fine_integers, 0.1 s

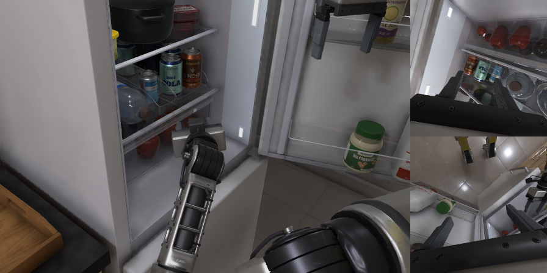R 397 -75 271, 0 0 -100, 0 100 0, 110. L 552 171 49, 94 -26 -21, 24 96 -13, 62. Camera -142 452 521, 76 -34 -56, -38 -92 5
39687,-7529,27119,35,31404,0,11000,55240,17091,4865,1221,17882,-2962,6152

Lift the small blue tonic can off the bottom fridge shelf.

39670,-7521,27120,31,31409,11,11000,58645,16630,5545,-35,17674,-1509,6152
